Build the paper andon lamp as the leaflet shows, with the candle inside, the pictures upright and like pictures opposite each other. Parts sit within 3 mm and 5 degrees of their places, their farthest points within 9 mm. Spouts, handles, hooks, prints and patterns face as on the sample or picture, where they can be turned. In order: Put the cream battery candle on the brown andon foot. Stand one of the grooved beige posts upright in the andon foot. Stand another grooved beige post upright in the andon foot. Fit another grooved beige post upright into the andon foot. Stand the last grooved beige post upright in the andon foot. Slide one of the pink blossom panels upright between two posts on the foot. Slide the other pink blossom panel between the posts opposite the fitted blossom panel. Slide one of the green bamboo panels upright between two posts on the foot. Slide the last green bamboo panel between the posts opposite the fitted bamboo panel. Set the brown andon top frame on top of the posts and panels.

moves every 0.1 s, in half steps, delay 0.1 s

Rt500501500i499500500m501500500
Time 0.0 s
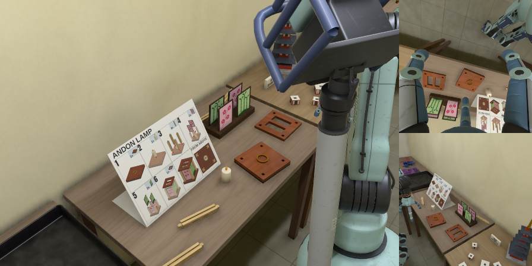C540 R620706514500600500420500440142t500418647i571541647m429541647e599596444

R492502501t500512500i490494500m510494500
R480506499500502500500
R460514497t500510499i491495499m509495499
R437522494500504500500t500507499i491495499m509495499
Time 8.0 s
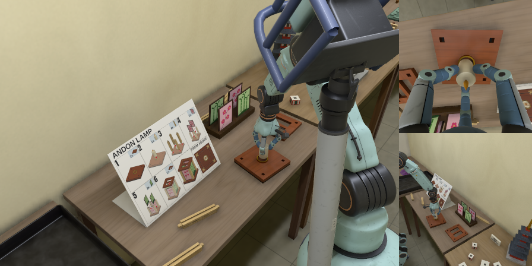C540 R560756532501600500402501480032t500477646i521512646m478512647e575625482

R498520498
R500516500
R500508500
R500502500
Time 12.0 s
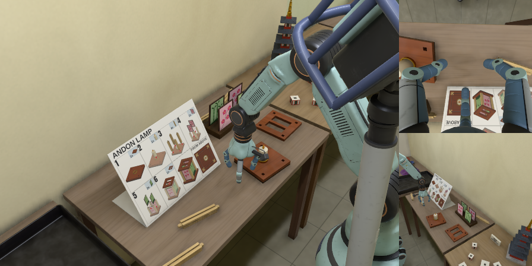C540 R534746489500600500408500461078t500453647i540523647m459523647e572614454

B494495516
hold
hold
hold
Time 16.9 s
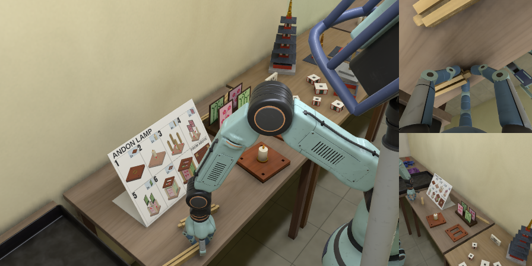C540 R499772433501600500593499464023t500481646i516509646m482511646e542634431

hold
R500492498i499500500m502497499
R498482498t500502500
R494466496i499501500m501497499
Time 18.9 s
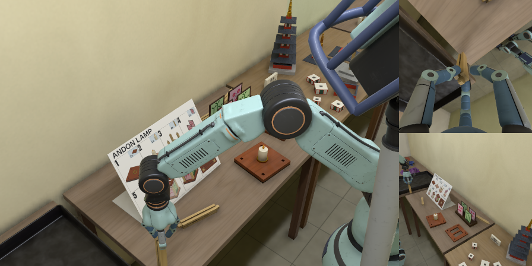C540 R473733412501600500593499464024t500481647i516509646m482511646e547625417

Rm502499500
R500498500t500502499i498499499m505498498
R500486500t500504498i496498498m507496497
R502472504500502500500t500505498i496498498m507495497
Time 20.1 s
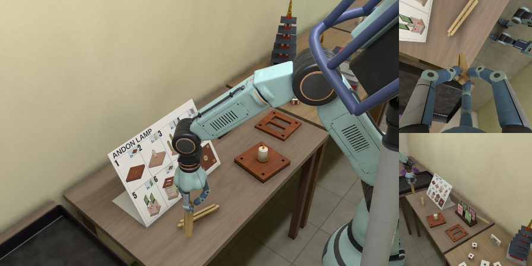C540 R498723440501600498566498425019t500481646i511506643m484512646e566609430

R578500591500540498500
R581498593500540496500
R578498591500538496500t500505498m504493497
R578500591500538496500
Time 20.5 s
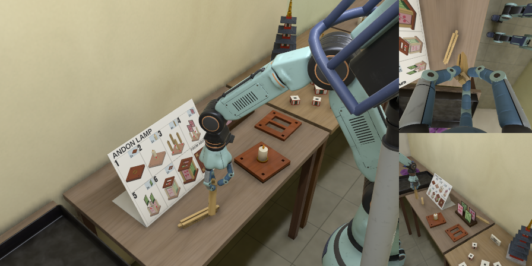C540 R516723460502600496540496409019t500481646i511506643m484511646e576605436

R578500591502540496500
R578500591502540496500
R576500591502538496500
R579500593502540496500
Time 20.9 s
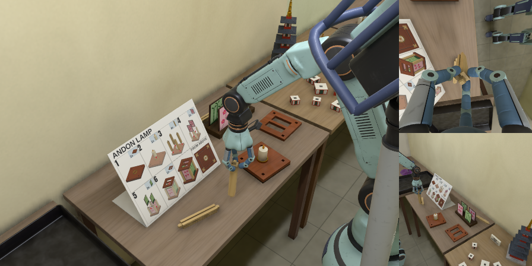C540 R533723480503600496511495401019t500481646i511506643m484511646e583604442

R581502593502540496500
R578502591500538496500
R576502589500538496500
R572506585502538494500
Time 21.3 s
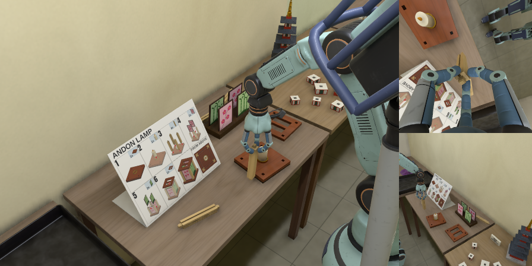C540 R551723500503600494480495402019t500481646i511506643m484511646e588605450

R554520562502530496500
R533530540502520498500
R515528519502510498500
R502520506
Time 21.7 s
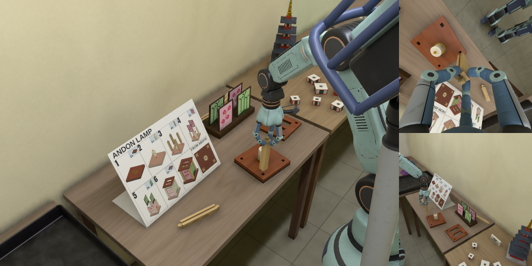C540 R560728510504600494464496407019t500481646i511506643m484511646e588608457

R500510500
R500504500
hold
Rm504492497
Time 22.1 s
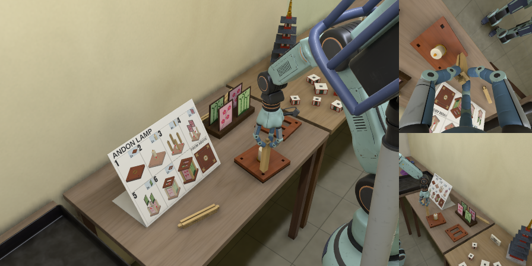C540 R560730510505600494464496407019t500481646i511506643m484511646e588609458

Ri504502502
hold
Ri504502502m504493497
Ri504502501
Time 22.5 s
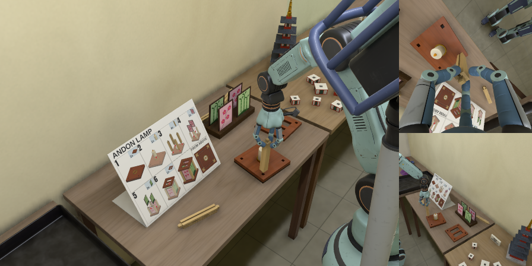C540 R560730510505600494464496407021t500481646i515508645m483511646e588609458

Ri503502501
Ri503502501
Rt500504499i503502501m505493497
hold
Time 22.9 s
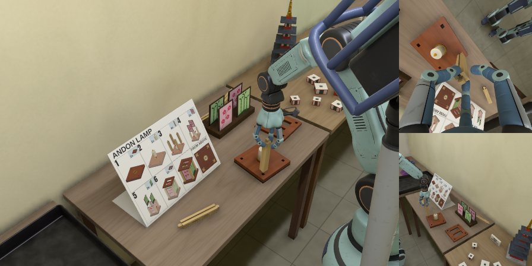C540 R560730510505600494464496407024t500481646i518510646m483510646e588609458

hold
hold
R498504500
R498510502
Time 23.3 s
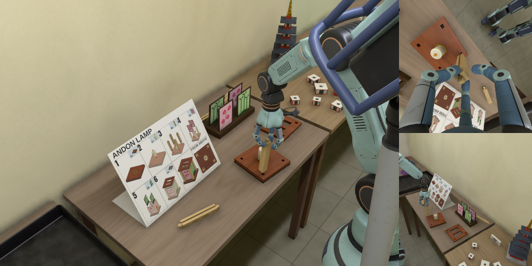C540 R560730510505600494464496407025t500480647i520511647m483510646e588609458

R500514502
R500514500
R500512500
R500510500
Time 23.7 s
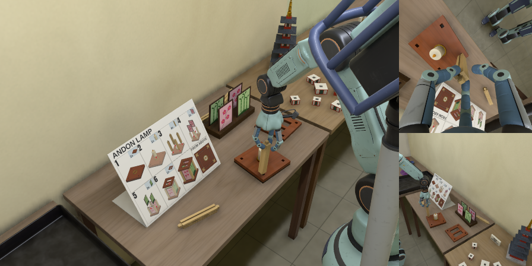C540 R559733510505600494464496407025t500480647i520511647m483510646e587610459

R500512500
R500514500
hold
hold
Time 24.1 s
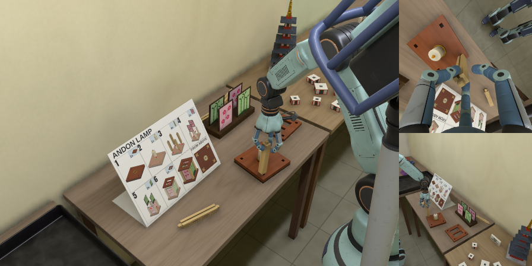C540 R559735510505600494464496407025t500480647i520511647m484510646e586611460

hold
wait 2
R500496500
R500492500
R500488500
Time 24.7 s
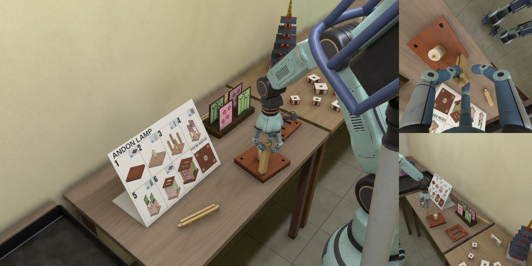C540 R560734510505600494464496407025t500480647i520511647m484510646e587611460

R500488500
R500492500
hold
hold
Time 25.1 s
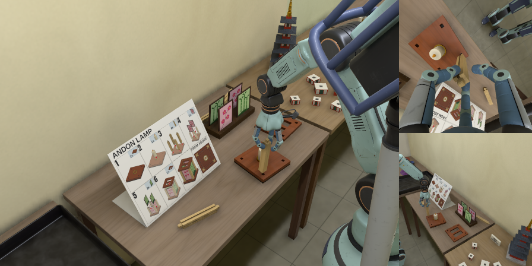C540 R560732510505600494464496407025t500480647i520511647m484510646e587610459

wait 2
R500502500502500498500
R500504498502500496500
R500504496502500496500
R500502498502500496500
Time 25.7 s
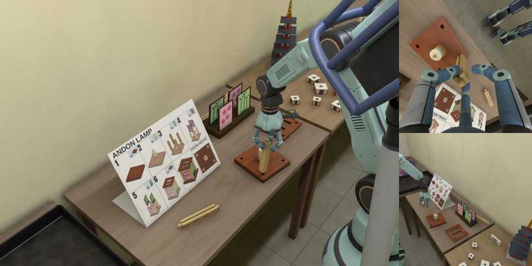C540 R560733510507600495464498407025t500480647i520511647m484510646e586610459

R502500500502500498500
R500500500
hold
hold
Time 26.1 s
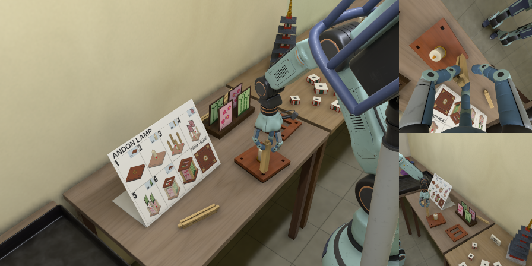C540 R560733510508600496464499407025t500480647i520511647m484510646e586610459

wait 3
R500502500
R498506500
R498508500
R498508500
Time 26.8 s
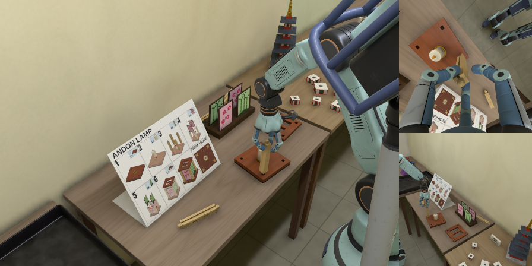C540 R559734510508600496464499407025t500480647i520511647m484510646e586611459

R500508500
R500508500
R500510500
R500510500
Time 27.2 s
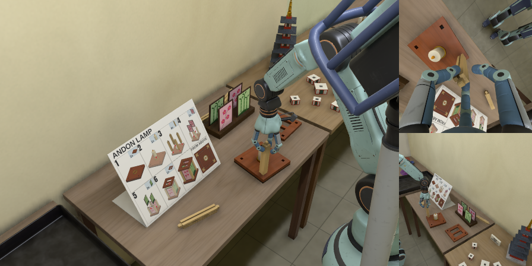C540 R559735510508600496464499407025t500480647i520511647m484510646e585611460

hold
R500506500
hold
hold
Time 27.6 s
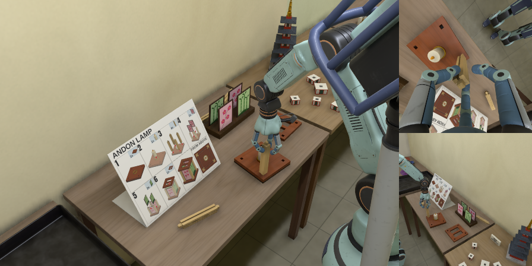C540 R559737510508600496464499407025t500480647i520511647m484510646e585612460

hold
R500504500t500502499m502497499
R500506500t500501500m501500500
R500508500t500498500i502501500m498501500
R500512500t500496500i504502500m496502500
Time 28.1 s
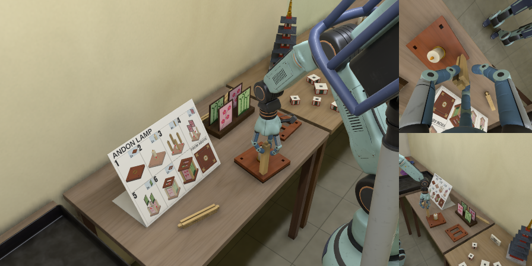C540 R559737510508600496464499407027t500479647i520511647m483511646e585612461

R502528500500500502500t500488499i509505500m490505500
R502546500498500504500t500486499i509506500m487507500
R500558502t500490500m490505501
R500558504498500504500t500496500
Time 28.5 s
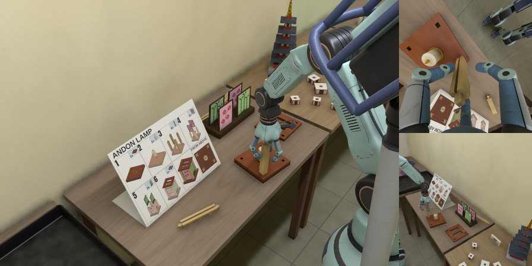C540 R559747510506600495464498407051t500465647i529517647m472517646e582617466

R500546502
R502532500
R500524498
R500526498
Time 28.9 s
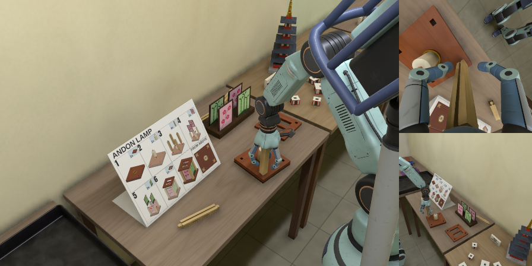C540 R559753510504600495464497407054t500465647i530518647m470518647e581620470

R500530498
R500530498
hold
hold
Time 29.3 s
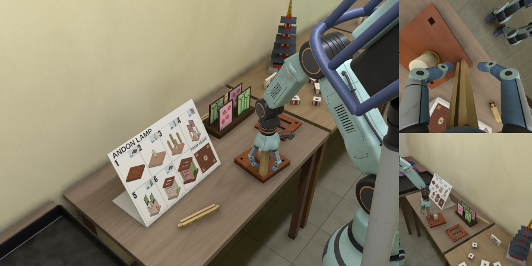C540 R559755510504600496464497407054t500465647i530518647m470518647e580622470

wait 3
R502522498
R504522498
hold
hold
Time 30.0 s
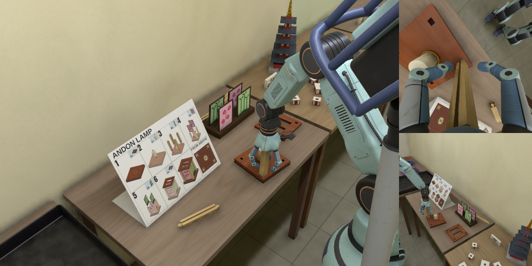C540 R560755510504600496464497407054t500465647i530518647m470518647e580621470

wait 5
R502514498t500488500i510506500m489506500
R502502498t500481500i517509500m483510500
R500480500
R500454500
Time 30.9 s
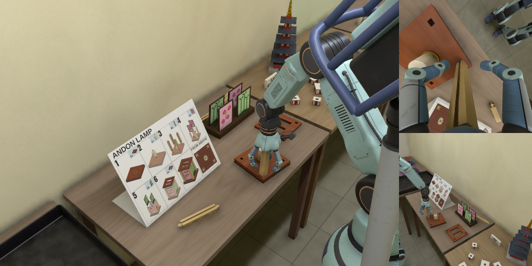C540 R560755510504600495464497407080t500451647i541524647m459524647e581620469

R500420500
R500396498
R500382500500502500500
R496382494500508500500
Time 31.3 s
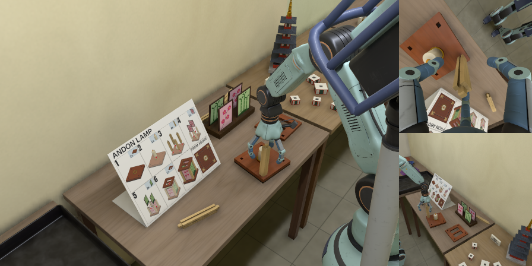C540 R560736510504600495464497407092t500446647i547527647m453527647e587610459

R470410468500526498500
R442446438502546498500
R422476421502554498500
R416492414502556500500
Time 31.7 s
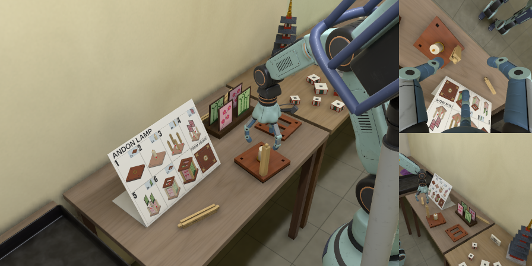C540 R551719501504600496442499419092t500446647i547527647m453527647e589603447

R414498412502556500500
R414500410502556500500
R411502408502556500500
R409502408502558502500
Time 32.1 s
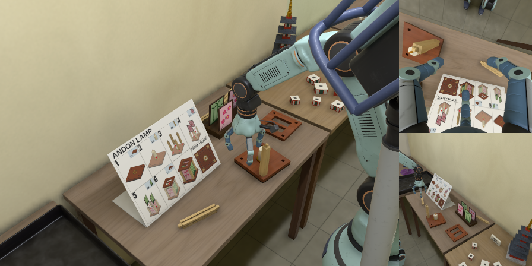C540 R532718482504600498413502450092t500446647i547527647m453527647e583603440

R412508410502558502500
R414516412500558502500
R416534414500560502500
R424552421502560502500
